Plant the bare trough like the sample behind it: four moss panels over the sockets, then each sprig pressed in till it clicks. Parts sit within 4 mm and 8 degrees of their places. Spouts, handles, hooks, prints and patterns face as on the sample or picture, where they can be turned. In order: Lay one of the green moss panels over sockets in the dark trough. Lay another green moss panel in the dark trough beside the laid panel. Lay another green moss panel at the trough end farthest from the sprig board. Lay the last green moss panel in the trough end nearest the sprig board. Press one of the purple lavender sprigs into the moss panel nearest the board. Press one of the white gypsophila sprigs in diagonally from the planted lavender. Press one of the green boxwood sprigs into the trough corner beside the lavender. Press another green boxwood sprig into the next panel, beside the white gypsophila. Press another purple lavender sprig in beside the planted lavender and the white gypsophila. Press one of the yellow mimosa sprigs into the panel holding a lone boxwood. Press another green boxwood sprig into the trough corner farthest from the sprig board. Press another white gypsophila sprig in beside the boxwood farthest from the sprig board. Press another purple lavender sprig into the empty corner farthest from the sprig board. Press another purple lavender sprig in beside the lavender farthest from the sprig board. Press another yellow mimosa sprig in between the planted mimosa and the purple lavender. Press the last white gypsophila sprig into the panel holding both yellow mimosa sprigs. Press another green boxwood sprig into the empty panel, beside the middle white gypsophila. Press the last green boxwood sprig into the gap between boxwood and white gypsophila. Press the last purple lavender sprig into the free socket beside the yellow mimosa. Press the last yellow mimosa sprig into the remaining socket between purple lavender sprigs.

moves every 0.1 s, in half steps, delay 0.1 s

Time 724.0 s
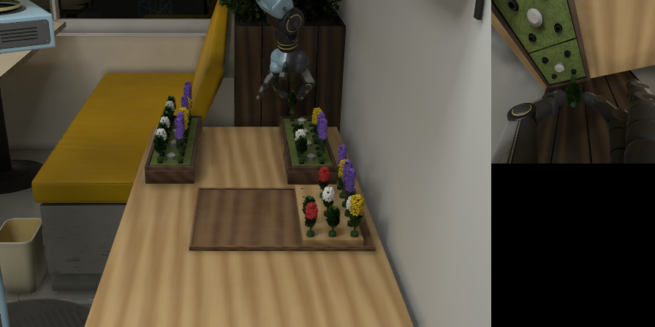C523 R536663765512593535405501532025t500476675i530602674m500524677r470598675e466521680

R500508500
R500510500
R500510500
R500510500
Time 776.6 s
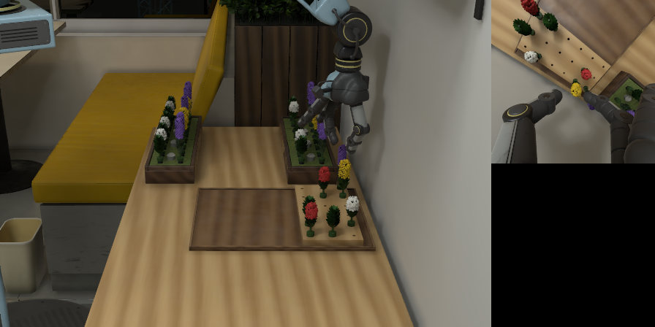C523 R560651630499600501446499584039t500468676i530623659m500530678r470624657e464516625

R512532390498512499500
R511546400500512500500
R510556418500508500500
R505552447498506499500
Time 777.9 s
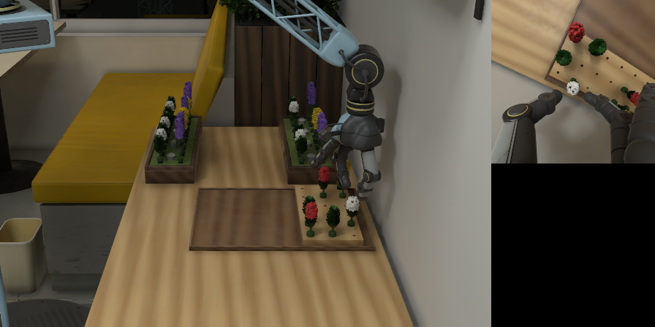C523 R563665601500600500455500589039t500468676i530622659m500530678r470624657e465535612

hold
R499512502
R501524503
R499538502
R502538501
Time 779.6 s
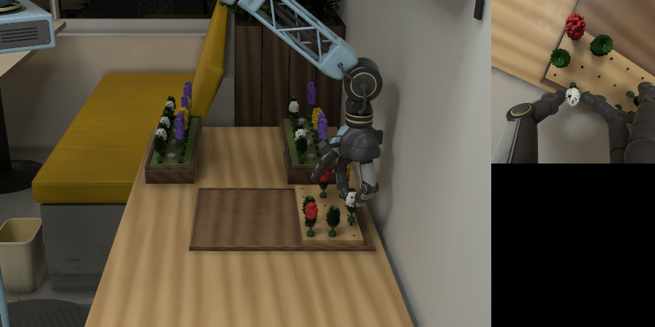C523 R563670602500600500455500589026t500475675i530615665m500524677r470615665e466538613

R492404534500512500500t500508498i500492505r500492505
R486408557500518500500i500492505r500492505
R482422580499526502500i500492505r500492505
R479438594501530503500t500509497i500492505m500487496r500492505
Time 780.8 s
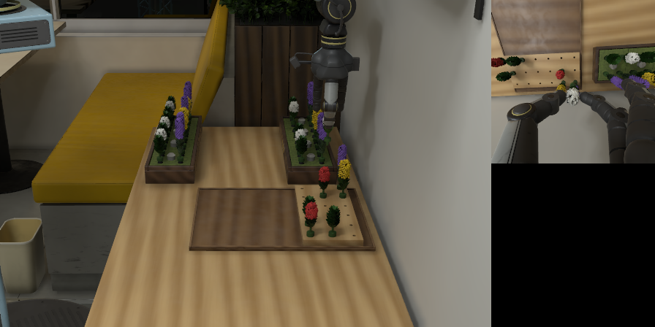C523 R551640655500600500515500599023t500476675i530595677m500522677r470598675e461498646

R475476612500534500500
R476476611500536500500
R475476608500536500500
R474478610499536502500
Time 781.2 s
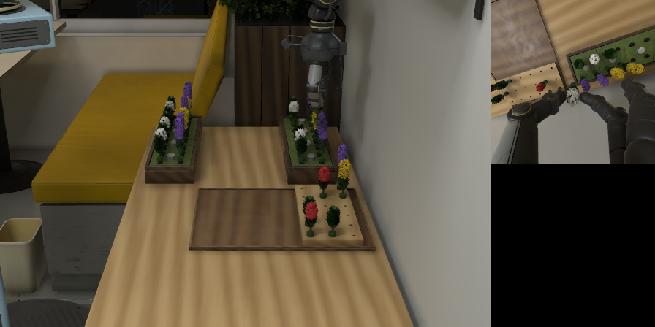C523 R546635677500600500539500592023t500476675i530594677m500522677r470596676e458492661

R476478611499534502500
R475484612500536500500
R476498611500536500500
R476516606500534500500
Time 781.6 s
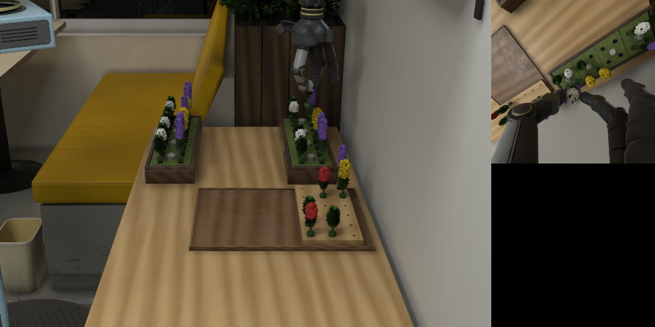C523 R541632699500600500561500579023t500476675i530594677m500522677r470596676e454489677

R480546592500528500500
R483572573500522500500
R488590546500516500500
R495592525501510498500
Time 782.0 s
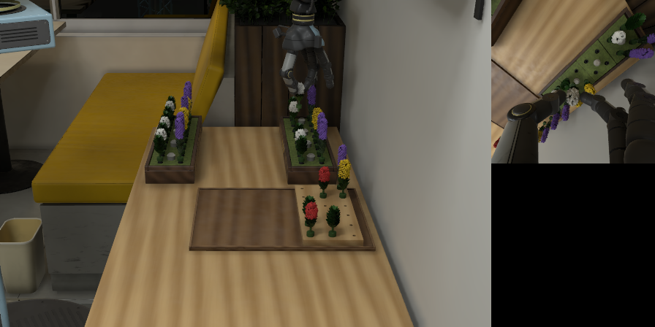C523 R537642714499600500572501569023t500476675i530594677m500522677r470596676e455495687

R499572511501504498500
R498546503
R500520500
R498508499
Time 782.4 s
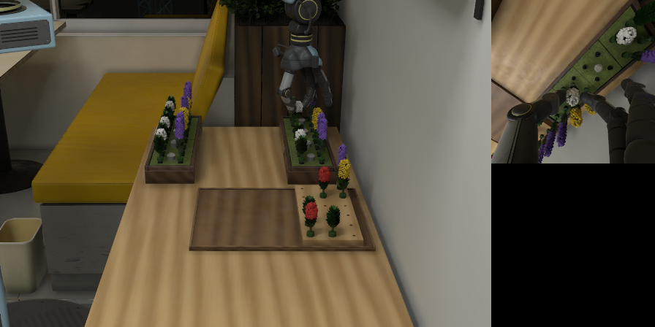C523 R537656716499600500574501567024t500475675i530594677m500523678r470596676e458506691

hold
hold
hold
hold
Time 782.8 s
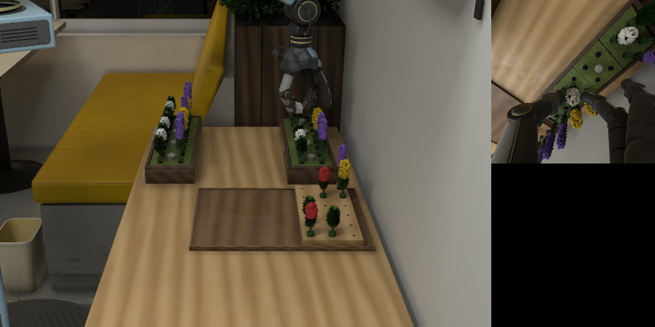C523 R537656716500600500574500567027t500475675i530594677m500525678r470596676e458506691

hold
R502512501
R502524504
R502534504
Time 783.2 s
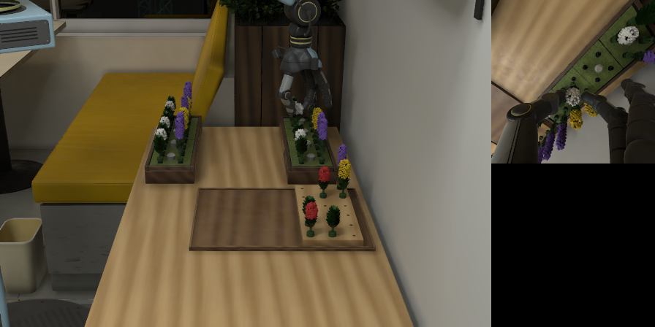C523 R537658716500600500574500567028t500474675i530594677m500525678r470596676e459508691

R503534502
R500530500
R498524499
R500516500
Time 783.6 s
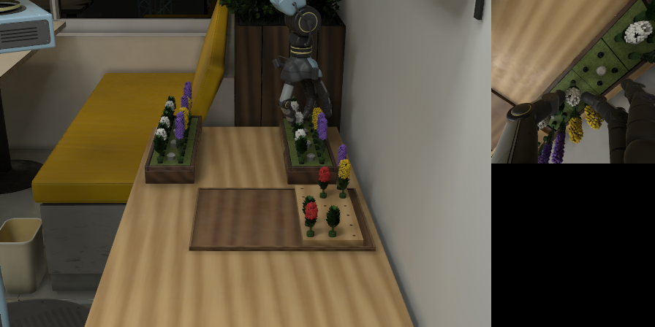C523 R537664717500600500574500567028t500474675i530594677m500525678r470596676e460512692

R500514500
R500514500
R498514499
R500512500
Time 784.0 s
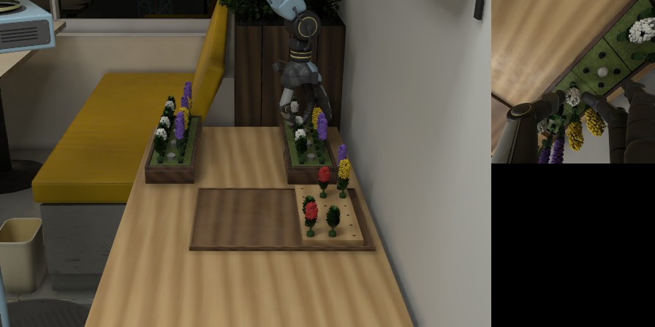C523 R537667717500600500574500567028t500474675i530594677m500525678r470596676e461514692

R500512500
R500512500
hold
R500500500
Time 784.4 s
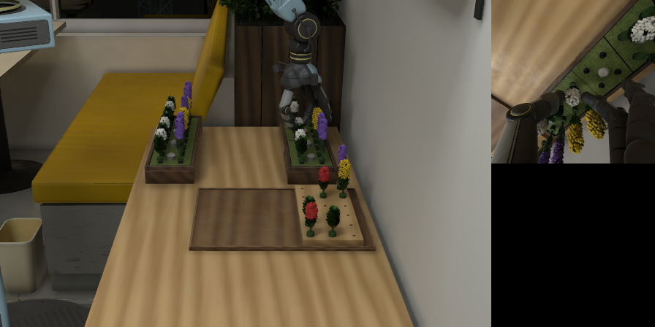C523 R537668717500600500574500567028t500474675i530594677m500525678r470596676e461515692

R500492500
R500492500
Rm500484495r500499500
hold
hold
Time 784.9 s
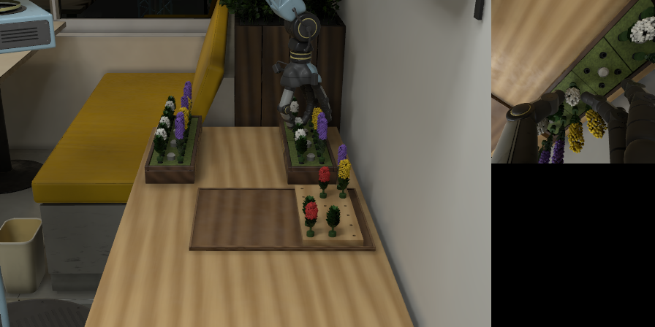C523 R537667717500600500574500567028t500473676i530594677m500525678r470595676e461514692

R500496500t500505499m500492498
Rt500501500m500501500r500501500
Rt500499500
R500496500m500501500
R500486500t500499500m500501500
R501470498t500501500m500499500
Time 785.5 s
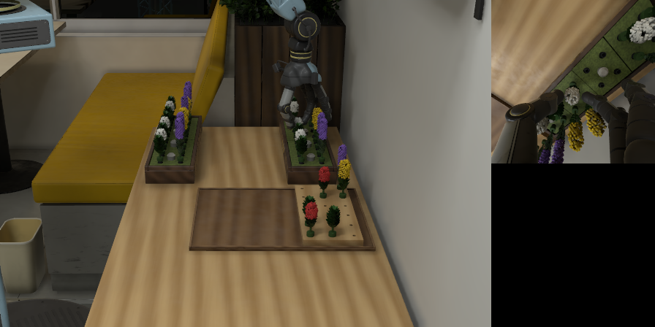C523 R537666717500600500574500567032t500471676i530594677m500526678r470596676e461513692

R500442491500502500500t500498499m500503500
R498422478t500496499i500502499m500504500r500502499
R499414453498504499500i500516491r500515492
R498422427498508499500t500497500i500523487r500521487
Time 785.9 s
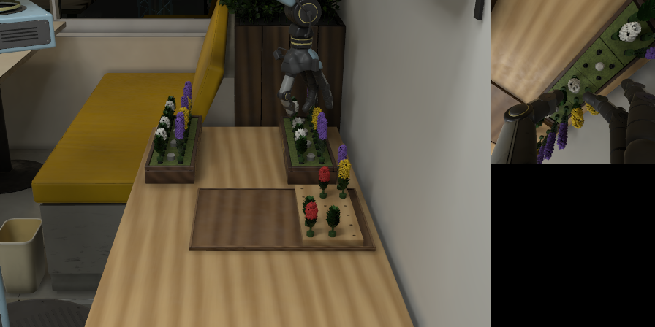C523 R537652712500600500575500566038t500468676i530598675m500529678r470599675e458502688

R501444406498510499500i500523485r500520487
R500466394497510498500i500515489r500515488
R500488387496510500500i500506495r500510492
R498496386496512500500i500503497r500507494
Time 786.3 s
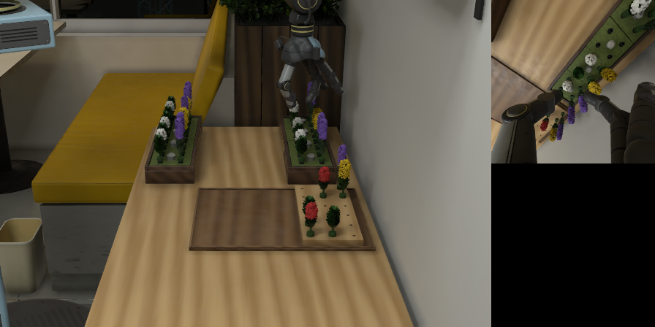C523 R538644692502600498580500560040t500467676i530617663m500530678r470620660e456493679

R499500384497512498500i500503497
R499500384497512498500i500505496
R496502385496510500500i500504497
R498502386497510498500
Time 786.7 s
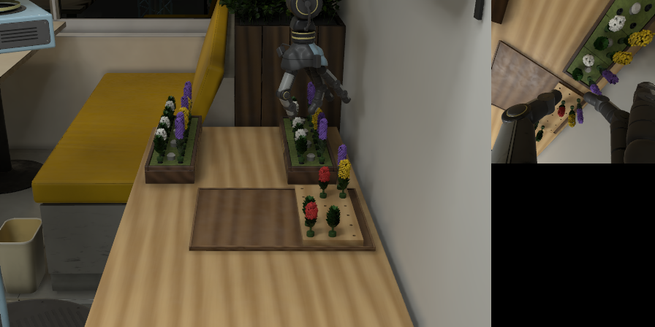C523 R537644669503600495584500554040t500467676i530619662m500530678r470624657e456491668

R499500384497512498500i500505496
R499500384497512498500i500505496
R501500385495512497500
R500502387495510497500
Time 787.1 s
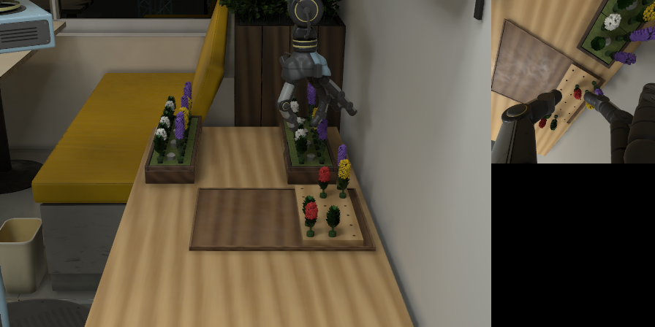C523 R538645646504600493588500547040t500467676i530623658m500530678r470624657e457490658

R498500386497510498500
R499502384496512500500
R499508384496512500500
R501518390496510500500
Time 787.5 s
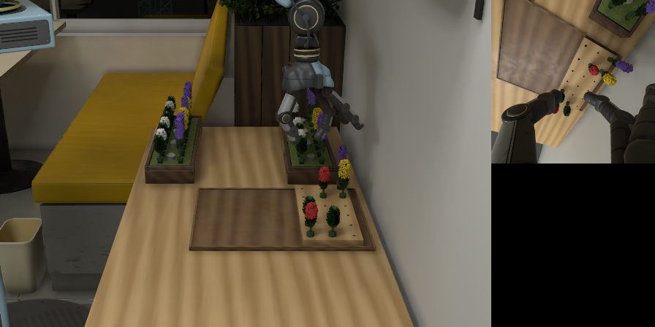C523 R538645623504599490592500540040t500467676i530625657m500530678r470624657e458491647

R499534396497510498500
R499552405497510498500
R497574429497508498500
R501582454
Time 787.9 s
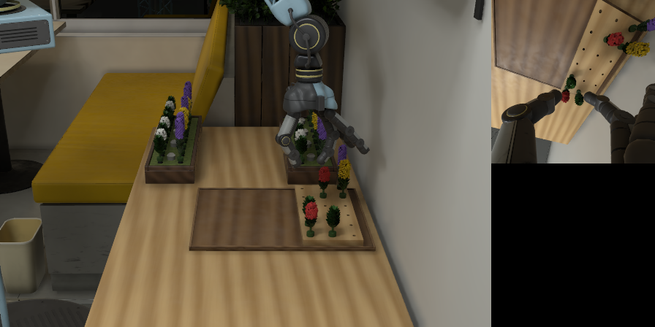C523 R537655604504599488594501534040t500467676i530625657m500530678r470624657e461500637

R500568479
R499546493
R498520499
R500506500
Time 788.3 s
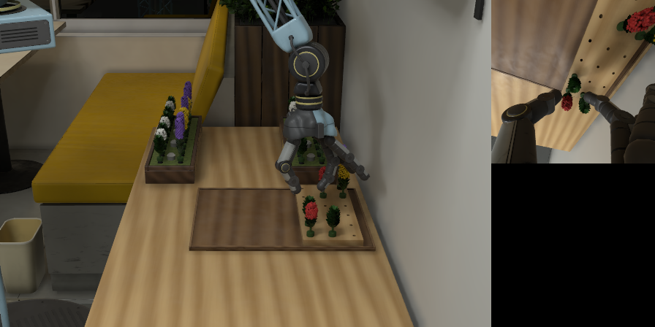C523 R537665601504599487594501533040t500467676i530625657m500530678r470624657e464508635

hold
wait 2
R503502502
R506508501
R506518501
